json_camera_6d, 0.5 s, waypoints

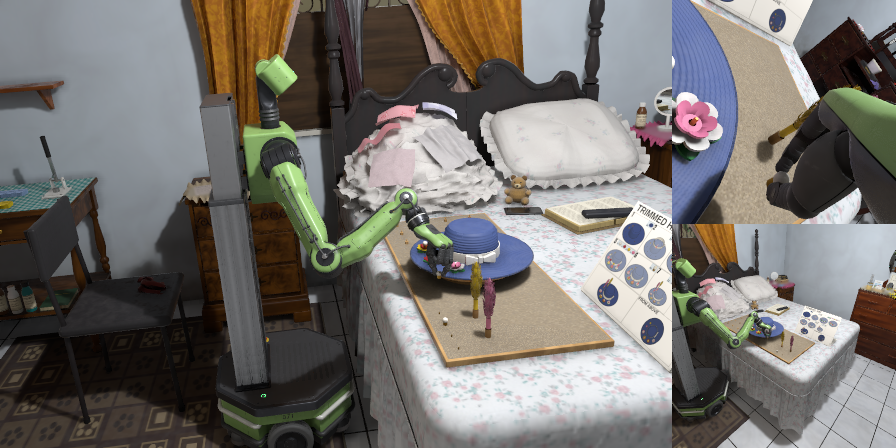R 295 135 1699, 1 99 12, 75 7 -66, 3, tips 15 34 124, 16 59 124, 7 45 63, -10 43 56. Base. Camera 872, -7 -93 -36
{"arm": {"position": [0.295, 0.135, 1.699], "rotation": [0.664, -0.099, 0.741, 0.747, 0.069, -0.661], "gripper": 0.003, "thumb": [0.015, 0.034, 0.124], "index": [0.016, 0.059, 0.124], "middle": [0.007, 0.045, 0.063], "ring": [-0.010, 0.043, 0.056]}, "base": [0.000, 0.000, 0.000]}

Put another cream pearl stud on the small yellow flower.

{"arm": {"position": [0.294, 0.093, 1.777], "rotation": [0.388, -0.145, 0.910, 0.916, -0.047, -0.398], "gripper": 0.000, "thumb": [0.016, 0.042, 0.121], "index": [0.017, 0.053, 0.122], "middle": [0.007, 0.045, 0.063], "ring": [-0.010, 0.042, 0.056]}, "base": [0.000, 0.000, 0.001]}
